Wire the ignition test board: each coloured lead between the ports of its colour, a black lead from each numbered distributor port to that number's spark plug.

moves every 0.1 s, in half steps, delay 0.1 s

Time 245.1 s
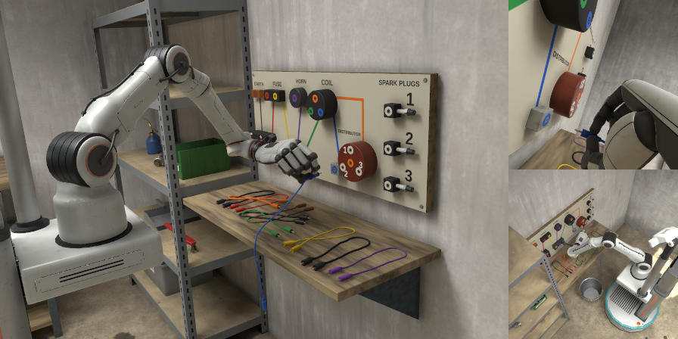C515 R539597589564570469539436434000t525553655i526578657m509564589r485561579l469559572e441505561

hold
hold
hold
hold
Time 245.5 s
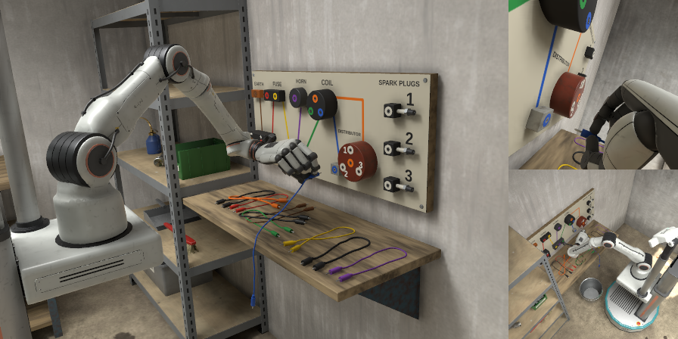C515 R539597589564570469539436434000t525553655i526578657m509564589r485561579l469559572e441504561

hold
hold
hold
hold
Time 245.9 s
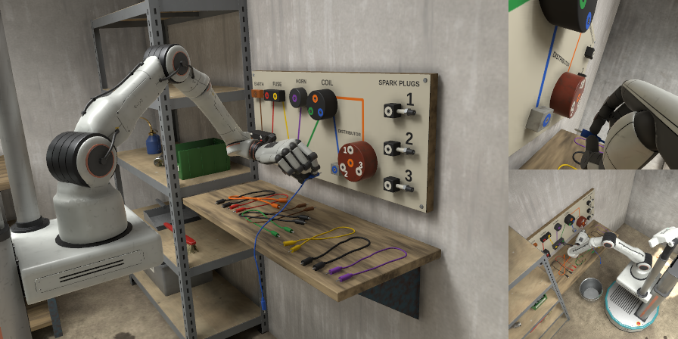C515 R539597589564570469539436434000t525553655i526578657m509564589r485561579l469559572e441504561

hold
hold
hold
hold
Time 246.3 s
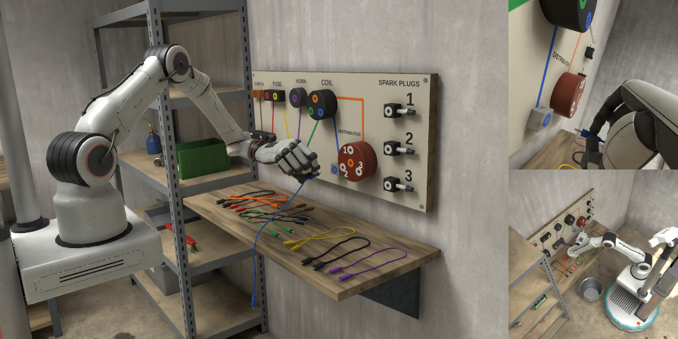C515 R539597589564570469539436434000t525553655i526578657m509564589r485561579l469559572e441504561

hold
hold
hold
hold
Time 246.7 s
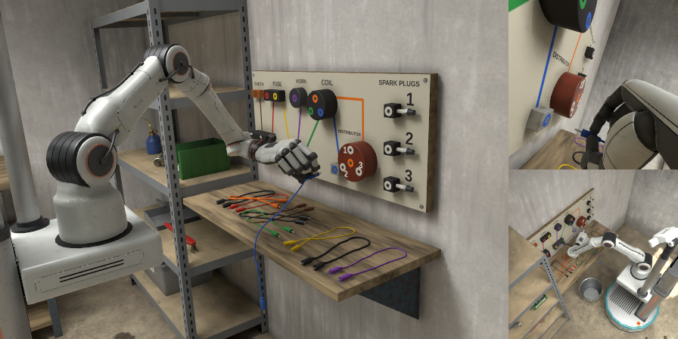C515 R539597589564570469539436434000t525553655i526578657m509564589r485561579l469559572e441504561

hold
hold
hold
hold
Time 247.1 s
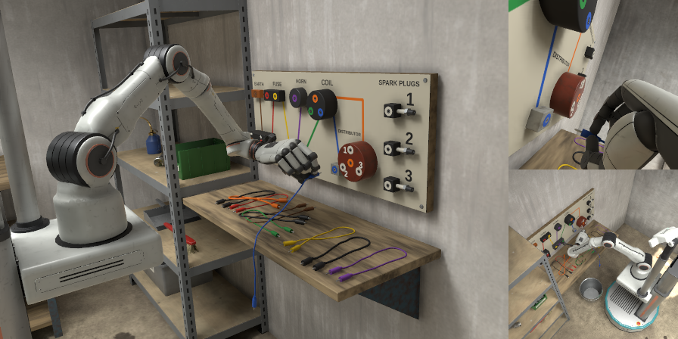C515 R539597589564570469539436434000t525553655i526578657m509564589r485561579l469559572e441504561

hold
hold
hold
hold
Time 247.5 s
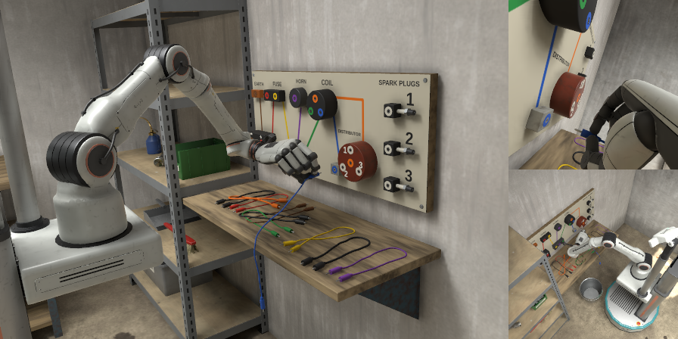C515 R539597589564570469539436434000t525553655i526578657m509564589r485561579l469559572e441504561

hold
hold
hold
hold
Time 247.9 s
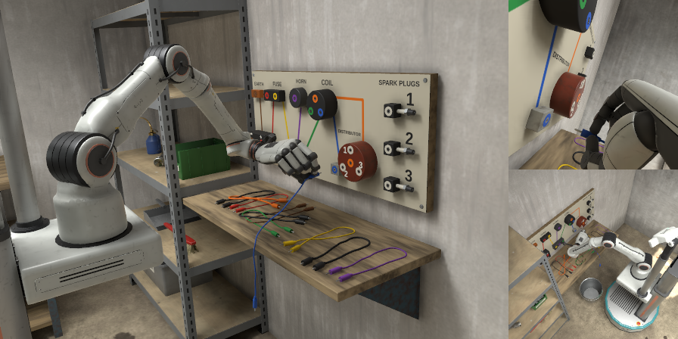C515 R539597589564570469539436434000t525553655i526578657m509564589r485561579l469559572e441504561

R517500508500502500500
R534500519498502502500
R540502519
R536500517500500502500
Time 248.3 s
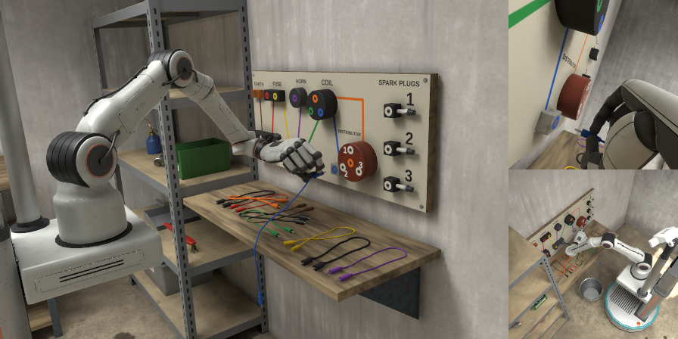C515 R544597592563570468538435434000t525553655i526578657m509564589r485561579l469559572e443508562

R528500514
R517500508
hold
R500498498
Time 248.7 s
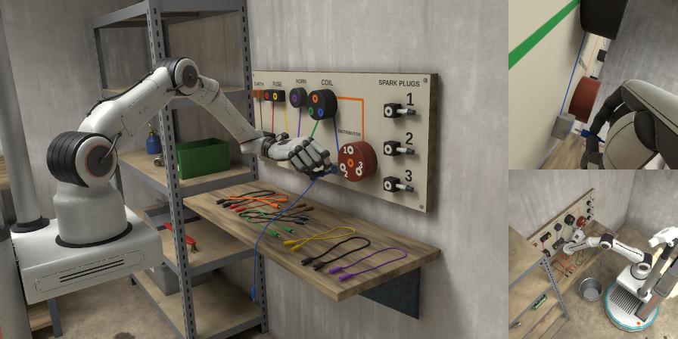C515 R549597595563571467539436434000t525553655i526578657m509564589r485561579l469559572e446513563

hold
hold
hold
hold
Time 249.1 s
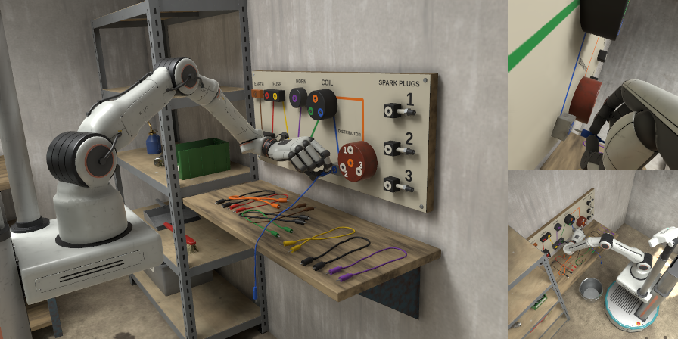C515 R549597595563571468539436434000t525553655i526578657m509564589r485561579l469559572e446513563

hold
hold
hold
hold
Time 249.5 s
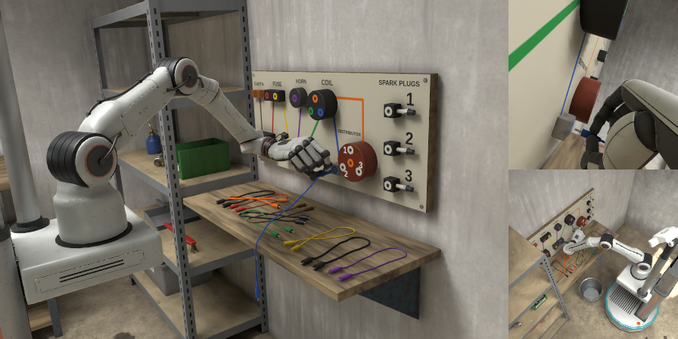C515 R549597595563571468539436434000t525553655i526578657m509564589r485561579l469559572e446513563

R502500498
R506500501
R508500503
R506498503
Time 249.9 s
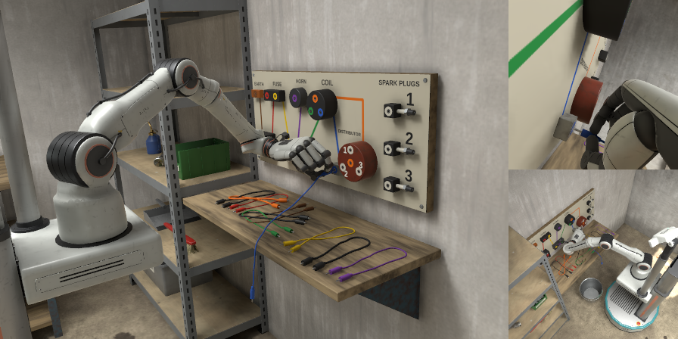C515 R550597595563571468539436434000t525553655i526578657m509564589r485561579l469559572e446514563

R504498501
hold
R504500499
R504500499
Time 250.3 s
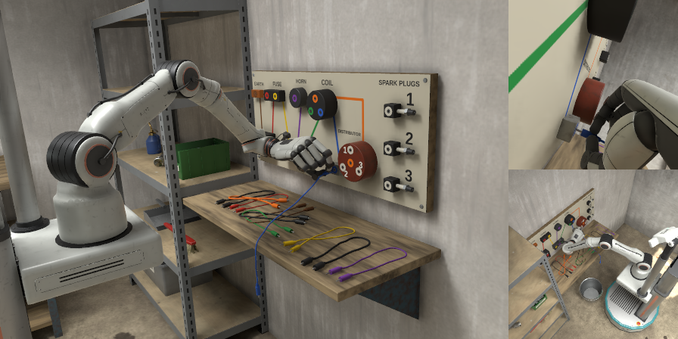C515 R551597596563571468539436434000t525553654i526578657m509564589r485561579l469559572e447515563

R504498499
hold
hold
R502500498
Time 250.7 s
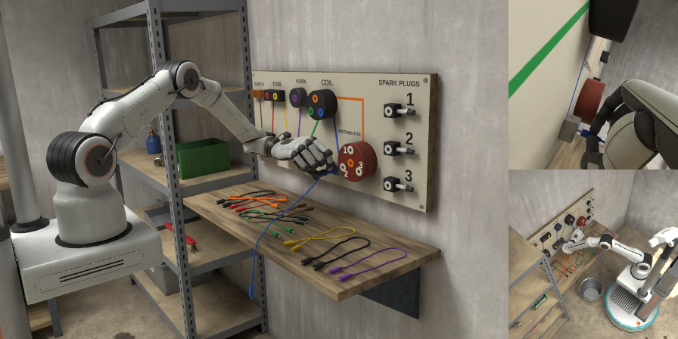C515 R551597597563571468539436434000t525553654i526578657m509564589r485561579l469559572e447515564

hold
hold
hold
hold
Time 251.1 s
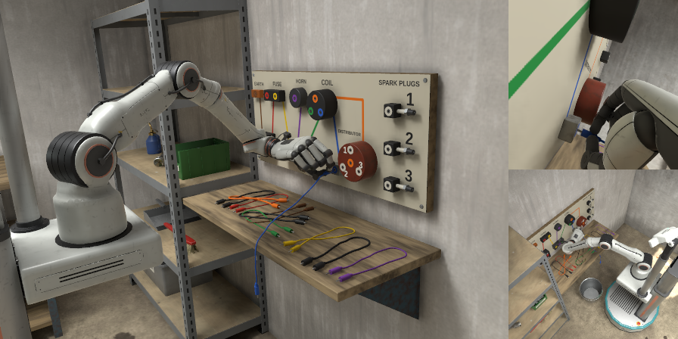C515 R552597597563571468539436434000t525553654i526578657m509564589r485561579l469559572e447515564

hold
R502500498500502500500
R502500498502504498500
R504500501503504496500
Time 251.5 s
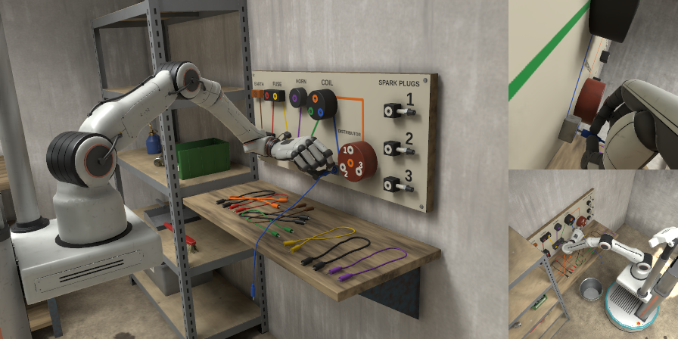C515 R552597597563571468538436434000t525553654i526578657m509564589r485561579l469559572e447516564

R506500503
R509500505500502498500
R512500504
R514500504
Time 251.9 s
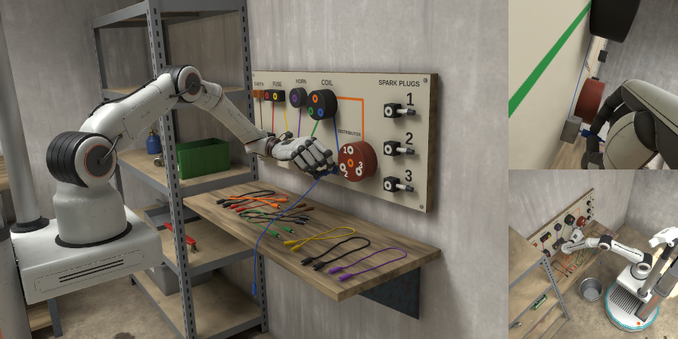C515 R552597597563570467535436432000t524553654i526579657m509564589r485561579l469559572e448518565

R515500506
R517500506
R519498509
hold
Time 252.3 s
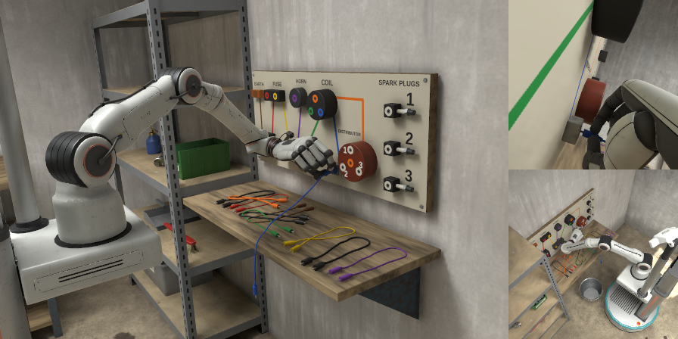C515 R553597598563570467535436432000t522554654i526579657m509564589r485561579l469559572e448520565

R515500506
hold
hold
hold
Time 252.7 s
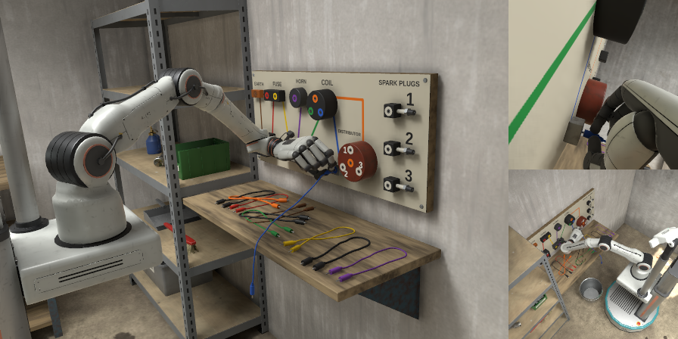C515 R553597598564570467535436432000t521554653i526579657m509564589r485561579l469559572e448520565

hold
hold
hold
hold
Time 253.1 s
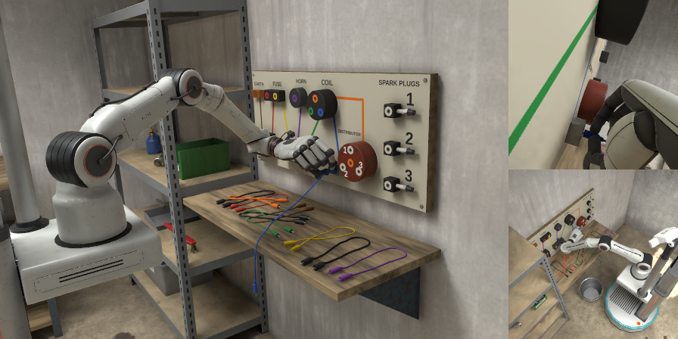C515 R554597599564570467535436432000t522554654i526579657m509564589r485561579l469559572e448520565

hold
R510494503
R511488506
R513484508
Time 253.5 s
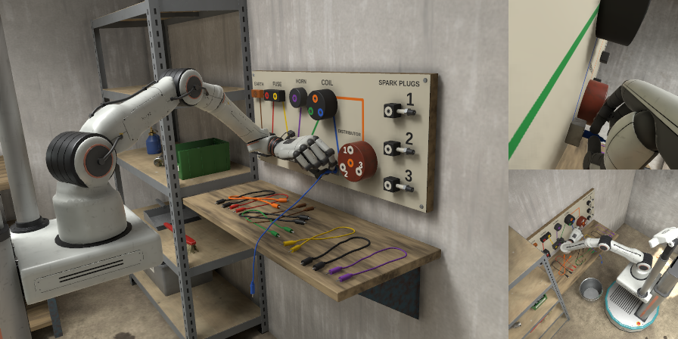C515 R554597599563570467535436432000t521553654i526579657m509564589r485561579l469559572e448520565

R513482508
hold
R511484508
R511484508
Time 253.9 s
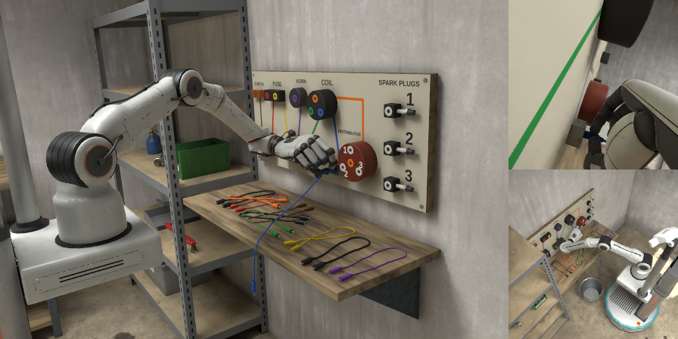C515 R554596599563570466535436432000t520553654i526578657m509564589r485561579l469559572e449521565

hold
hold
hold
hold
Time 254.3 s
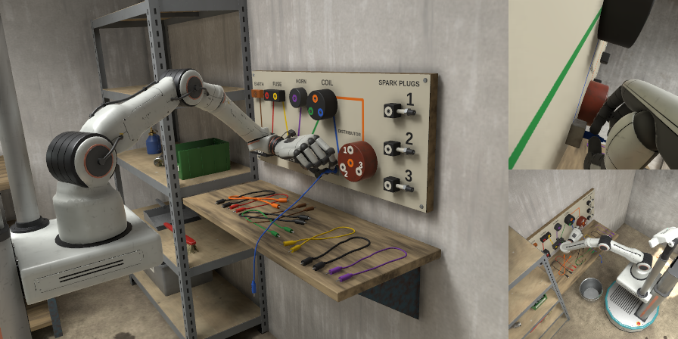C515 R554596599563570466535436432000t520553654i526578657m509564589r485561579l469559572e449521565

hold
hold
hold
hold
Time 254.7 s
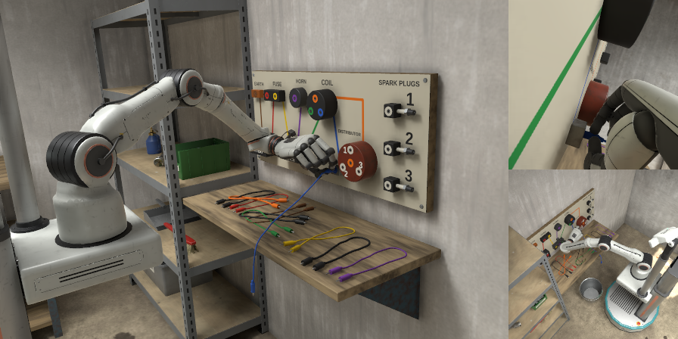C515 R554596599563570466535436432000t520553654i526578657m509564589r485561579l469559572e449521565

hold
hold
hold
hold
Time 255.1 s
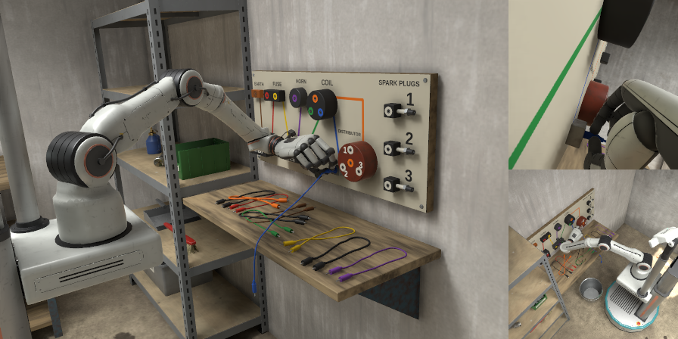C515 R554596599563570466535436432000t520553654i526578657m509564589r485561579l469559572e449521565

hold
hold
hold
hold
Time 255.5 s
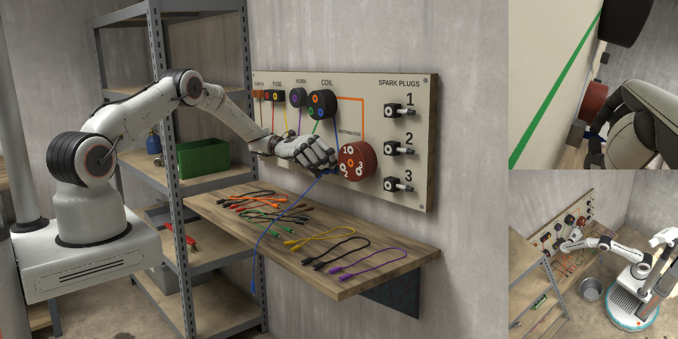C515 R554596599563570466535436432000t520553654i526578657m509564589r485561579l469559572e449521565

hold
hold
hold
hold
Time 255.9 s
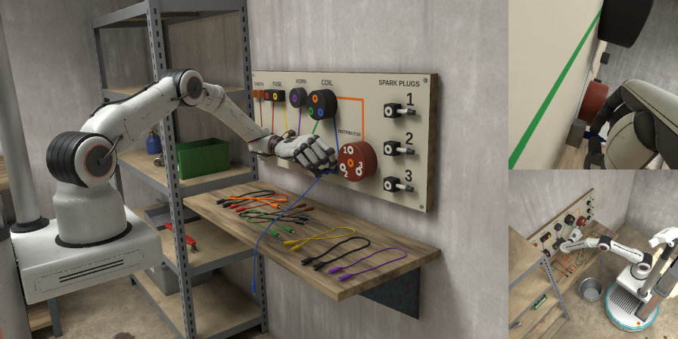C515 R554596599563570466535436432000t520553654i526578657m509564589r485561579l469559572e449521565

hold
hold
R508490503t507522488i505478485
R504494501t503510495i502489494
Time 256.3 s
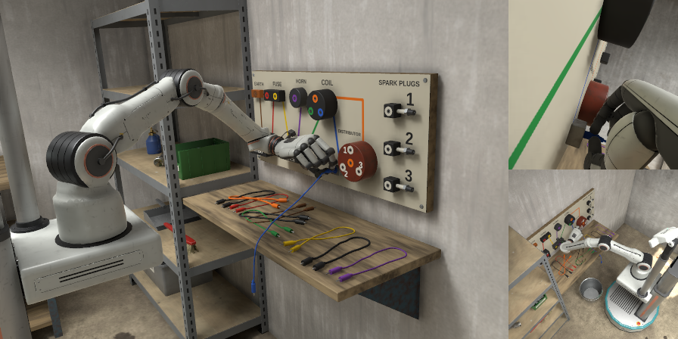C515 R554596599563570466535436432000t520553654i526578657m509564589r485561579l469559572e449521565

R502496498t500499500i501500500l500500501
R501500496i500501500l500500501
Rt500498500i500502500l501500500
Rt500498500i499503500l501500500
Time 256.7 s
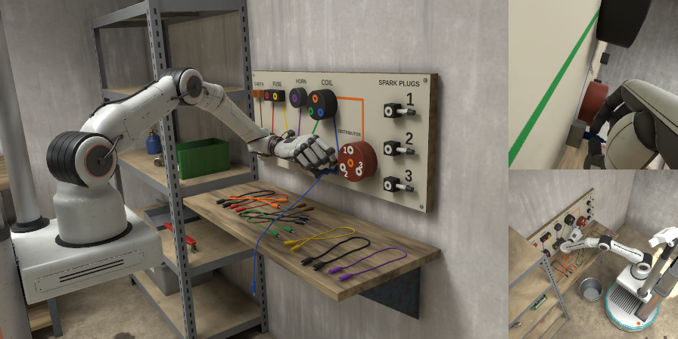C515 R554596599564570467535436432000t520552654i526579657m509564589r485561580l468559573e448520565

Rt500496500i499504500
R495498495t503490500i499512499m500498507r501497504l501498505
R478488495t503484502i498514499m500499508r500498504l500499505
R460478495500502500500t502483503i498517499m500499508r500497510l502496506
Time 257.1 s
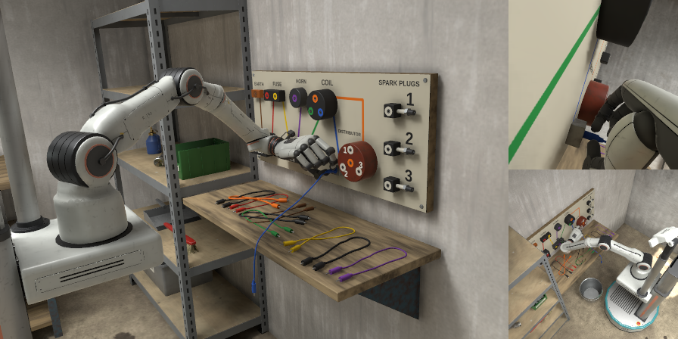C515 R554596599563570467535436432009t521545654i525588657m509563593r486559582l469558575e448520565

R442472484504508499500t501489502m500500509r500500506l501498506
R431474471506518497500t500496499m500499508r500499504l501499505
R427482458509526495500t501500498r500500503l500501504
R430494450511534495500r500500503l501500503
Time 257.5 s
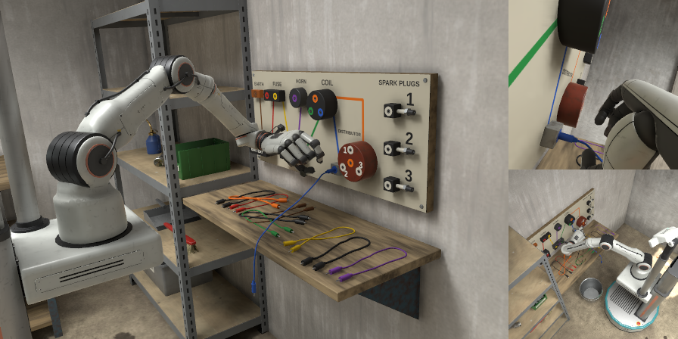C515 R541591595562570464528437427029t523532656i523601656m509562604r486558589l469556582e443512564

R431498444513538496500m499500501r500500503
R431498440515540496500r500500503
R431498440513538494500m500500501r500499502
R430498438513538494500
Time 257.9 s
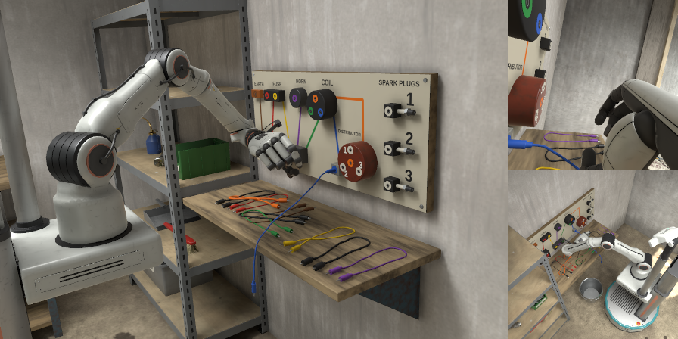C515 R524590581554571455502446416029t523532655i523602656m508562605r486557593l470555585e440505562

R431498440513538496500
R431498440513540496500
R431498440513538496500
R432498438513538496500
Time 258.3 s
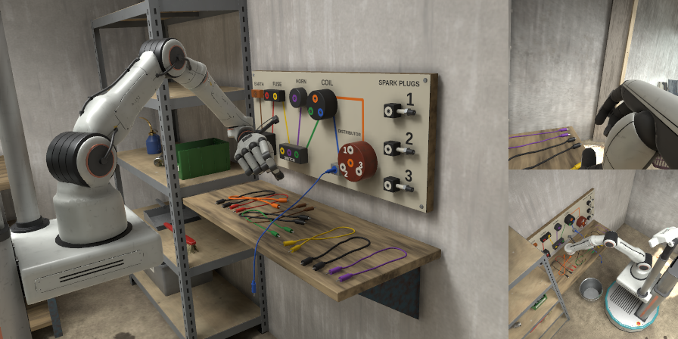C515 R511590570546574450480454414029t523532655i523602656m509562606r486557594l470555585e439501559

R438498437513538496500
R448498437513540496500
R469498433513540496500
R494498427513538496500
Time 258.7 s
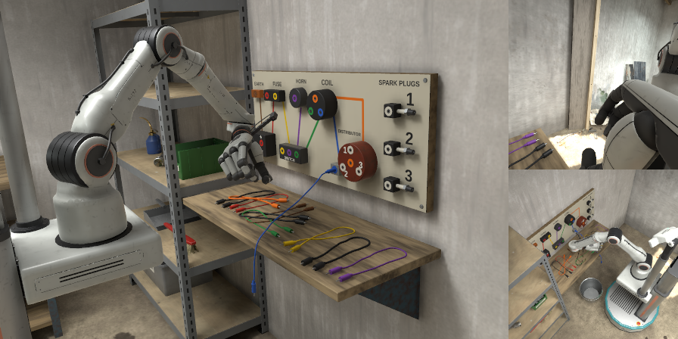C515 R498590557536577447455464418029t523532655i523602656m509562606r486557594l470555585e439493552

R519500422515538496500
R535498420515538496500
R545498419513538494500
R549498418513536494500
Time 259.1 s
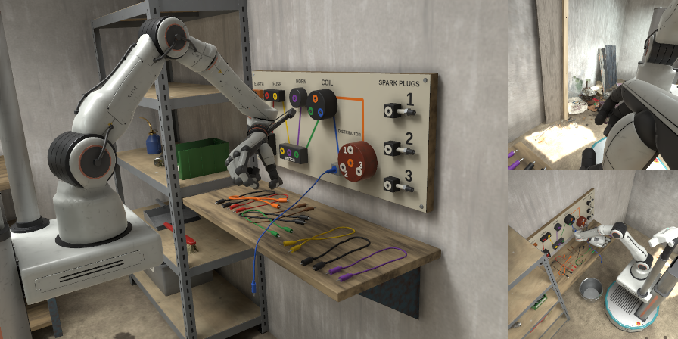C515 R502590542524581447433474431029t523532655i523602656m509562606r486557594l470555585e445489542

R549500418513536494500
R549502422513536494500
R546514429513536494500
R544528441513534494500
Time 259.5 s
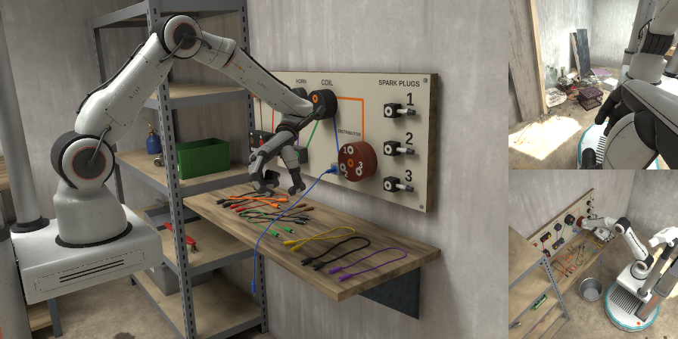C515 R513591525513585450415484450029t523532655i523602656m509562606r486557594l470555585e454489531

R540548459513534492500
R534566472513534492500
R533576480515532492500
R532582484515534492500
